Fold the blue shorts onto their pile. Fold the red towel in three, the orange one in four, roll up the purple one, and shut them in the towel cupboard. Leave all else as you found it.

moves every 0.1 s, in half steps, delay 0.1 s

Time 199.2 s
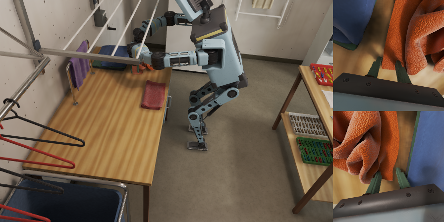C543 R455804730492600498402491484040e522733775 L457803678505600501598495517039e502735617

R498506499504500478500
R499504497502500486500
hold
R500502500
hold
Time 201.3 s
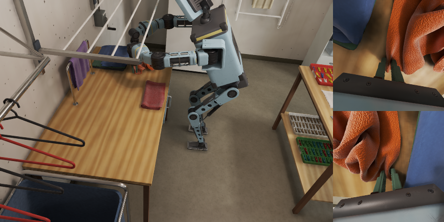C543 R455804729505600501401505484016e519734764 L457802678505600501598495517016e502735617

R500502500500500500494 L497502501500500500494
hold
hold
L500502500
R498502499500500500497 L500502500500500500497
L500502500500500500497
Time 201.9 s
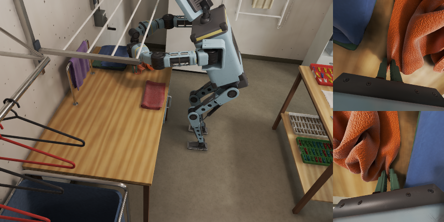C543 R455804729505600501401505484010e519734764 L457802678505600501598495517010e502735618

hold
hold
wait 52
R509478500498504504500 L504480497501504503500
R521454499499508506500e509466551 L510456494499508506500
R524438500498510508500 L512442493498510508500
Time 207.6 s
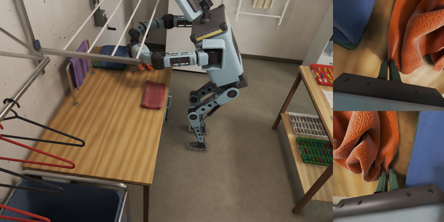C543 R455803729505600501401505485006e519734766 L458801678505600501599495516006e502734616

R527440499499510506500 L516442494499512506500
R529448498498510504500 L519448491500510504500
R532454497499508502500 L523454493500510500500
R535456497500508500500 L526458492498510499500e503472479
R537456497501510498500 L526456492500510500500e503470479
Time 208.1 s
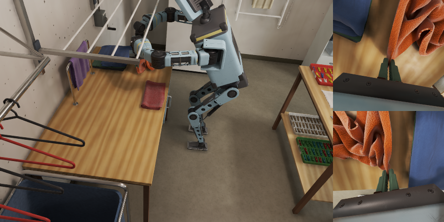C543 R463788729499600500400499494006e523725778 L462787676500600500600500507006e502727609

R537458497501510498500 L528458493500508500500
R535458497500508500500 L528458493501508498500
R535458497498508499500 L528458493501510498500
R539460496499510497500e512476521 L528458493500510500500
R551470495501508498500e512478521 L538468494500508500500
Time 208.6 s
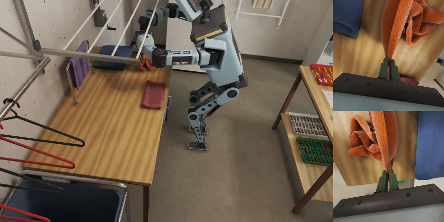C543 R472776728499600499400499502006e526719785 L470775673500600500600500498006e503721603

R562480494500506500500e516486527 L554480492498506499500
R565486493500504500500e518488528 L559484492500504500500
R568486492500504500500 L561486493501504498500
R568486492501504498500 L559486492501504498500
R568488492501504498500 L559488492498506499500e508488479
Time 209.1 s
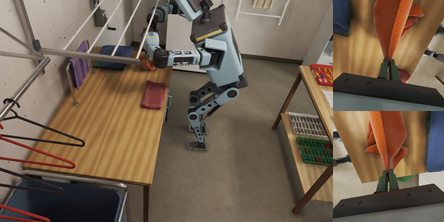C543 R488770726499600499400499508006e530714792 L483769671499600500600501492006e505718596

R565488493501504498500 L559486492e508484479
R566486491500504500500 L561486493500504500500
R565486493500504500500 L561486493
R563486492e511482514 L562484494501502498500
R562488494 L562486494
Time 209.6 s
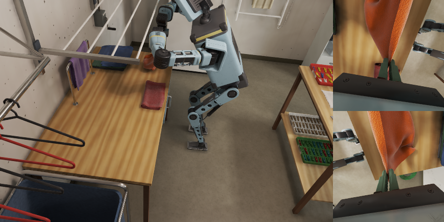C543 R506766724499600500401499512006e534712797 L500765669499600500599501489006e507715592

R562488494 L562486494
R563488492 L563486492
R562486491 L562486494
R563486492 L562486494e502480501
R558488494 L558488494
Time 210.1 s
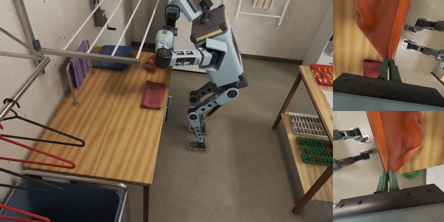C543 R524762721499600500401499512006e536709798 L517761667500600500599500488006e508712590

R537492497 L537492497
hold
L500500500
hold
hold
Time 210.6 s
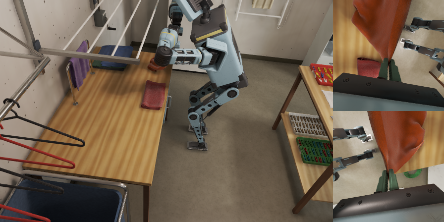C543 R532761721499600499401499512006e536707798 L525759666500600500599500488006e508709591

hold
R501500498
R501498498 L502500501
hold
hold
hold
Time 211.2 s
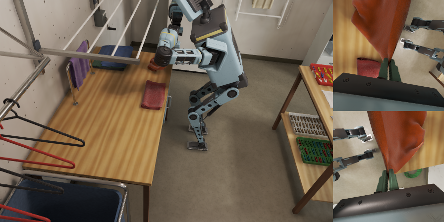C543 R532760720500600499401500512006e536707798 L525759666500600500599500488006e508710591

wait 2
B499500500
B490500500
B475499500
B461499500
B453499501
B455499501
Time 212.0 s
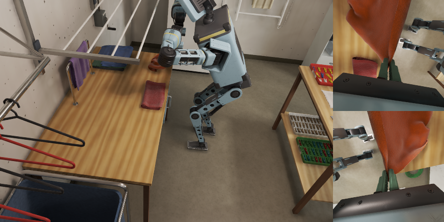C543 R540761720500600499401500512006e545707797 L534760665500600500599500488006e517710590

L498500499 B467499500
B484499500
hold
hold
hold
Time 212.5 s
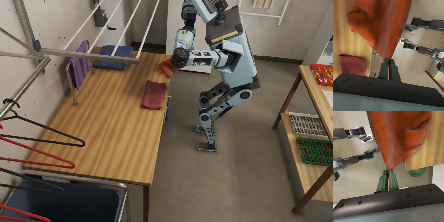C543 R556760718499600499401499512006e560707796 L550759664500600500599500488006e532709588

hold
hold
hold
hold
hold
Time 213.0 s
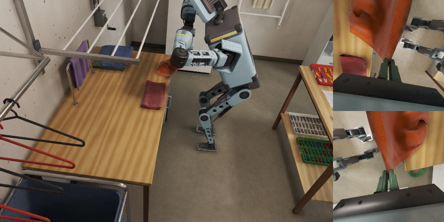C543 R555760718500600499401500512006e559707796 L549759664500600500599500489006e531709588

hold
hold
hold
hold
R524492496498500486500 L524492496498500486500
R547486494497500470500 L547486494496500471500
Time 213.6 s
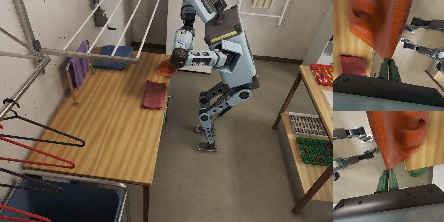C543 R555760718500600499401500512006e559707796 L549759664500600500599500489006e532709588

R557484492497500465500 L557484492497500465500
R557484492497500465500 L559484492497500463500
R557482492497500465500 L556482493497500465500
R556480493497500463500 L556482493497502465500
R556482493497500463500e495510497 L556480493497502465500e498512499
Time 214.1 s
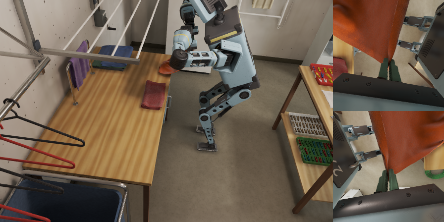C543 R569756716529596496405529511006e558709795 L563755661529596497595471489006e531712588

R552482493496500467500 L553482492496500467500e499512497
R533488496497500479500 L533488496497500479500e499506497
R512496499 L512496499e499504502
hold
hold
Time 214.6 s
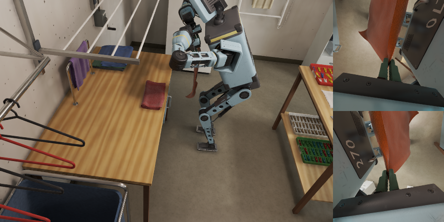C543 R580752715550586494414550510006e558711795 L573751660549587494586450489006e531714588

hold
hold
L500502500
hold
hold
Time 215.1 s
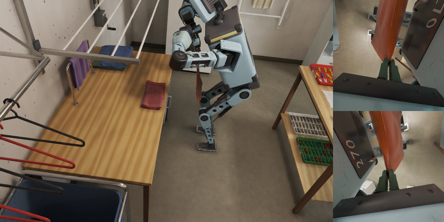C543 R580752715550586494414550510006e558711795 L573751660549587494586450489006e531715588

hold
hold
hold
hold
hold
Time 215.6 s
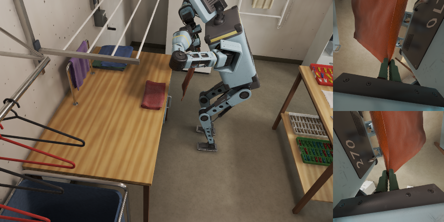C543 R580753715550587494414550510006e558711795 L573752660549587494586450489006e531715588

hold
hold
hold
hold
hold
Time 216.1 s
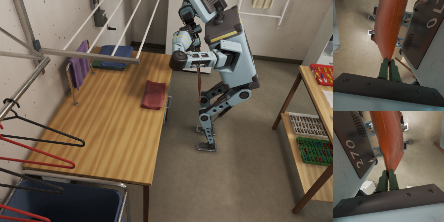C543 R580753715550587494414550510006e558711795 L573752660549587494586450489006e531715588

hold
hold
hold
hold
R470518503500500509500 L468518503500500509500
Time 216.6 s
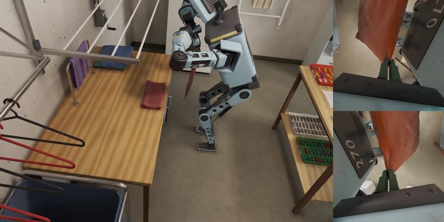C543 R580753715550587494414550510006e558711795 L573752660549587494586450489006e531715588

R437538508502500519500 L435538507502500519500
R421544509502500523500 L421544507503500521500
R421542507502500523500 L421542507502500523500
R423542508502500523490e498504499 L423542508502498523500e502502496
R423544508504500524500 L423542508504500524500
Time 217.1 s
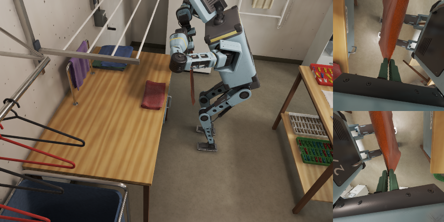C543 R565761716536593495408537511006e557715795 L558760662536593495592463489006e531718588

R423542508503500526500 L423542508503500526500
R423540508501500525500 L423542508502500523500
R427530510502500523500 L426532507503500521500
R430522509503500521500 L430522507501500521500
R430518507502500519500e496496494 L433518506501500521500
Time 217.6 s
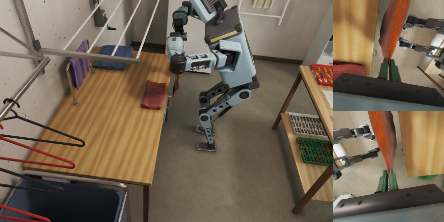C543 R544772719516599498402516512005e557717794 L537771664516599499598484488006e531721587

R432518508502500519500 L432518508501500521500
R432516508501500521500 L430518507502500519500
R433518506501500521500 L430518507502500519500
R431518505502502519500 L433518506502500519500e497500507
R432518508502500519500 L433518506502500519500
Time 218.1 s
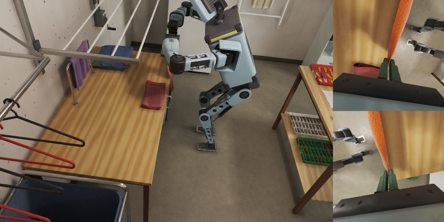C543 R526777721498600500401498512005e555718793 L519776666499600500599501488006e530722589

R431516510501500521500e494504490 L432516508501500521500
R430514509501500521500e494502490 L431514510501500521500
R426504507501500521500e494500490 L426504507501500521500
R421492507501500521500e493496488 L420492506503500521500
R418486510503500521500e493494488 L417486507503500521500
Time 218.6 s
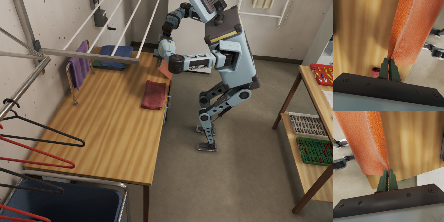C543 R506781723481598502403481512005e553720790 L500780669481598502597519488006e529723592

R418486510503500521500e489496481 L419486508503500521500
R418486510503500521500e492496485 L418486510503500521500
R416484509501500522500 L418486510501500521500
R418486510501500522500 L419486508501500521500
R418486510503502521500 L419486508503500521500
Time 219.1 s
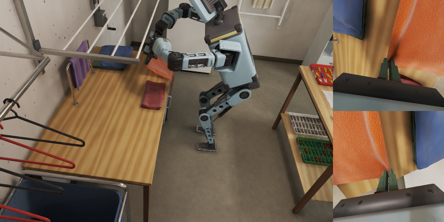C543 R484777726463593504408463511005e551719785 L477776671463593504592537489006e527722597

R419484508503502521500 L417486507503500521500
R421482507503500521500 L420482506501500521500e494496526
R432468508501500521500 L432468508501500521500e497484521
R443454508501500521500 L444452507502500519500e496484518
R451444506502500519500e495478487 L452446504503500517500e499482513
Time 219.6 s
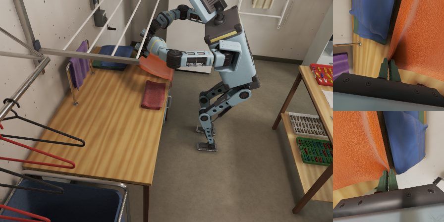C543 R463772728447584507416446510004e547719779 L456771674446584506584554490006e526721604

R454446505503500517500e496476485 L452446504502500519500
R451442506502500519500 L451444506502500519500
R455452506501500516500 L455452506501500516500
R471468504501500512500 L471468504
L491488500500498504500
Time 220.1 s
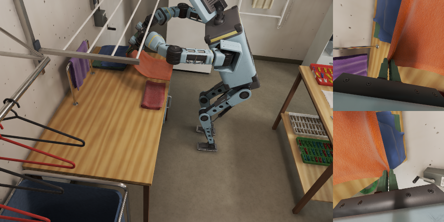C543 R450758730434575508426434509004e546715775 L443757675434575508574567491006e525717608

hold
hold
hold
hold
R499500502 L500500500
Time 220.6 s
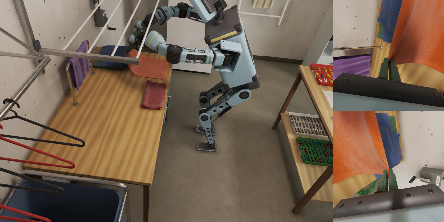C543 R449756730432573508427432508004e546714775 L442755675432573508573568492006e525716609

hold
R497500501
hold
R500500500
hold
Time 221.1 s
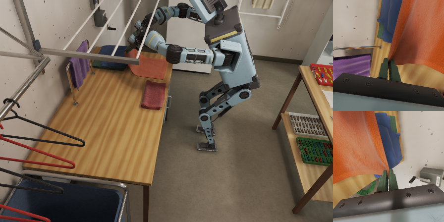C543 R448757730432573508427432508004e546714774 L442755676433573508573568492006e525716609

hold
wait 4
R526496497 L524496496
R552492493 L549490494
R562486494 L562486494
R562488494 L562488494500502500500
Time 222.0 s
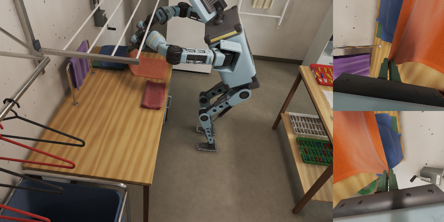C543 R454756730432573508427432508004e548714778 L447755675432573508573568492006e526716605

R561490493e517486530 L559490492
R561492493e517482530 L559492492500500500500e510484469
R562500494 L561498493
R562508494 L562506494
R561514493 L561512493499500497500
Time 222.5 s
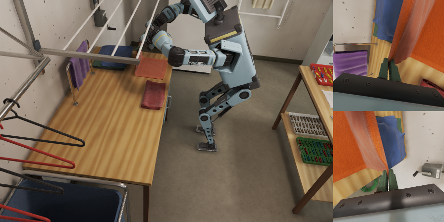C543 R471753728432573508428432509004e552710787 L464752673432573508572568491006e528713596

R559512492 L558514494
R559512492499500497500 L558512494501500498500
R560514495e509494513 L561514493501500498500
R556522493501500498500e508500511 L556522493499500497500
R551530495e505512509 L553530496499500497500
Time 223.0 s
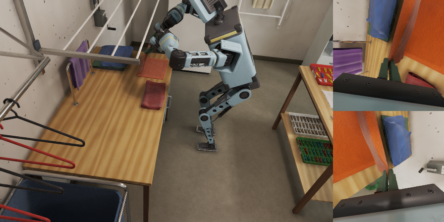C543 R487757726433574507427433509004e556711792 L480755671433574509573568491006e530714590

R549536494501502498500e503516508 L551534495e502510490
R549536494e502514505 L551536495499500497500e502506490
R549534494501500498500 L550534493
R549538494 L549536494
R542538495 L542540495501500498500
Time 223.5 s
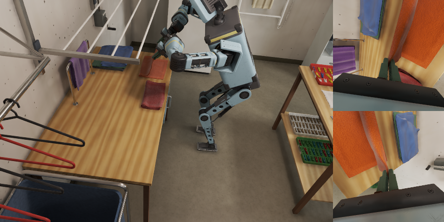C543 R501766724434575508426434509004e557714794 L494764669434575508574566491006e531717587

R535542497499500497500 L535544497499500497500
R530544497 L532544497499500497500
R530546497 L532544497
R530546497 L532544497501500498500
R530546497501500498500e496524494 L530546497
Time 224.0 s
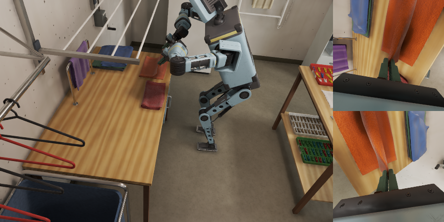C543 R511777723435576508425435509004e556721794 L504776668435576508575565491006e531724587

R526544497e496522494 L526544497
R519542498e496522494 L519544498
R516542499e498526495 L516542499e499520506
R514538498e499524497 L514540498
R510524498 L509524500
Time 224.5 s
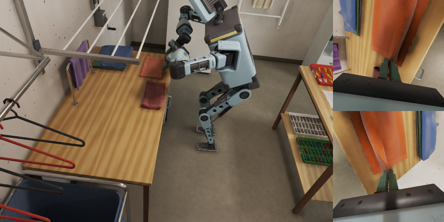C543 R517789722436577508424436509004e556728793 L511788667436576508576565491006e531731588

R503510499
hold
hold
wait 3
L498498499
hold
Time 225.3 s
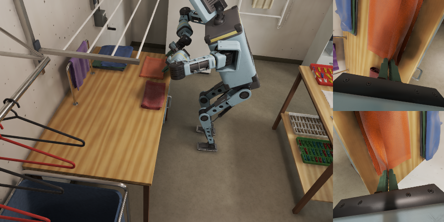C543 R519792722436577508424436509004e556730793 L512791667436576508576565491006e531733588

hold
hold
R481478502 L481480502
R465456503 L463458503498500499500
R456448504 L456450504
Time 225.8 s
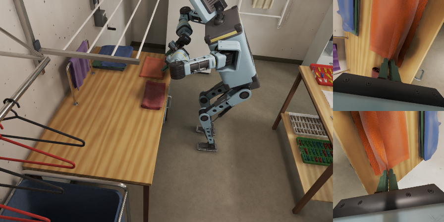C543 R516789722436576508424436509004e556729793 L509787667436576508576565491006e531731588

R456450504 L455450506
R458450505e501464503 L455450506
R458448505e501464503 L456450504
R458448505e502468501 L456450504e499466502
R456450504e501470498 L456450504
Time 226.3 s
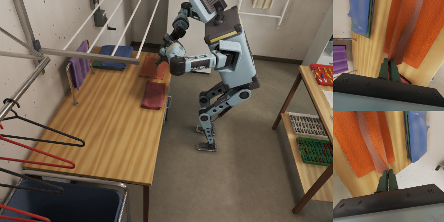C543 R504775723436577508424436509004e556720794 L497774668436577508576564490006e531723587

R454454503499500502500 L454452505
R454458505498500504500 L454460505501500503500
R453460506500500504500 L451460506500500504500
R453458506500500504500 L451458506500498504500
R454458505500500504500 L452460504500498504500
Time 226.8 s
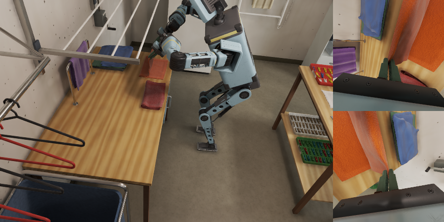C543 R492763725435575508425434509004e556714793 L484762670435575508575566490006e530716589

R451458506500500504500 L452460504500500504500
R451460506500500504500 L451460506
R451462506500500504500 L451464506501500503500
R444478507e490490484 L444478507
R437496508e486498478 L435496507
